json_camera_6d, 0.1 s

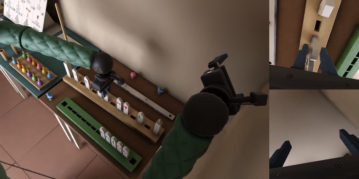R 263 -33 554, 59 -40 70, 43 89 14, 110. L -140 13 989, -5 57 82, -59 65 -49, 28. Camera 919, 5 -58 -82
{"right": {"position": [0.263, -0.033, 0.554], "rotation": [0.684, -0.221, -0.695, 0.432, 0.890, 0.143], "gripper": 0.110}, "left": {"position": [-0.140, 0.013, 0.989], "rotation": [0.809, 0.503, -0.304, -0.586, 0.645, -0.491], "gripper": 0.028}}

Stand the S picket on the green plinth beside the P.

{"right": {"position": [0.263, -0.033, 0.554], "rotation": [0.684, -0.221, -0.695, 0.433, 0.890, 0.143], "gripper": 0.110}, "left": {"position": [-0.140, 0.013, 0.989], "rotation": [0.809, 0.499, -0.309, -0.585, 0.642, -0.496], "gripper": 0.000}}
